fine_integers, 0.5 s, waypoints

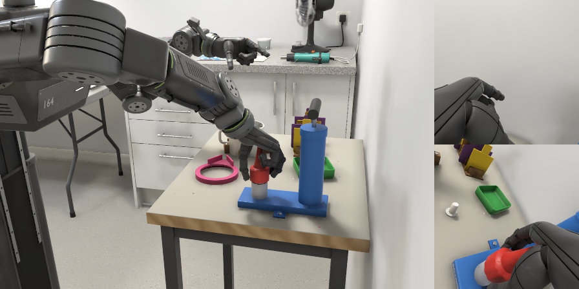R 544 4 919, -2 -1 -100, 83 55 -2, 45, tips 13 10 104, 20 67 105, 5 68 105, -8 34 55, -18 33 48. L 480 262 1105, 55 -71 -43, -83 -51 -22, 61, tips 13 11 103, 13 -89 104, 5 -36 63, -8 -34 56, -18 -33 51. Base. Camera 656 -796 1292, -23 91 -36, 97 23 -3
54417,427,91856,-14858,-27578,240,4458,1266,1050,10434,2019,6747,10503,518,6788,10532,-820,3439,5476,-1829,3314,4761,48016,26204,110506,20084,-13140,14318,6062,1271,1062,10321,1296,-8879,10391,540,-3642,6292,-835,-3364,5584,-1836,-3323,5060,0,0,0

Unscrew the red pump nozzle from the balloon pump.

54452,328,91891,-27613,-14907,65,4469,1273,1061,10436,2016,6805,10474,517,6781,10536,-831,3463,5513,-1735,3313,5022,48045,26246,110480,20079,-13146,14337,6073,1262,1028,10332,1354,-8899,10426,532,-3602,6316,-871,-3330,5629,-1822,-3332,5061,-11,11,0
